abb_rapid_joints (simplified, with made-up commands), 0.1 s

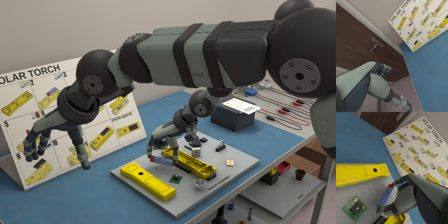R joints 135 -11 -3 101 -5 4 8, 586 -156 51, 1 0 -100, 100 4 1, 41, tips 12 4 105, 13 77 106, 6 37 56, -9 34 50. L joints 147 10 17 80 22 -29 -14, 633 203 242, 0 0 -100, -100 0 0, 81, tips 13 10 103, 18 -89 104, 3 -89 105, -11 -90 102. Torso joints 658. Base. Camera 258 658 602, 33 -84 -43, -93 -38 3
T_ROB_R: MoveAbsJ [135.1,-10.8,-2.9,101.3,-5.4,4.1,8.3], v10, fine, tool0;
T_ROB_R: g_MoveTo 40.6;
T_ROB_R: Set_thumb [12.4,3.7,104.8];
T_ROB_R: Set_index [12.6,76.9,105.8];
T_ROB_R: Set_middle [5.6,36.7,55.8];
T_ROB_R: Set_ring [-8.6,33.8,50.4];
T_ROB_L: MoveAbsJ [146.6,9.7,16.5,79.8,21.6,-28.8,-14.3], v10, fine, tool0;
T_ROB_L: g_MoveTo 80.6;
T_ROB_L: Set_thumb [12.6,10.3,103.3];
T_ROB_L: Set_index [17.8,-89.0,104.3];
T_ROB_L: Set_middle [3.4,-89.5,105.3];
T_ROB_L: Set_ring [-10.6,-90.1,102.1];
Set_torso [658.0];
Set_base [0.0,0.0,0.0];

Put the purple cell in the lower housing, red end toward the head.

T_ROB_R: MoveAbsJ [136.7,-10.7,-2.8,101.4,-5.6,2.6,8.2], v80, fine, tool0;
T_ROB_R: g_MoveTo 25.7;
T_ROB_R: Set_thumb [12.7,14.6,104.9];
T_ROB_R: Set_index [13.0,66.3,106.0];
T_ROB_R: Set_middle [5.6,36.7,53.8];
T_ROB_R: Set_ring [-8.6,34.9,48.8];
T_ROB_L: MoveAbsJ [146.6,9.7,16.5,79.7,21.6,-28.8,-14.3], v10, fine, tool0;
Set_base [0.1,0.0,0.0];
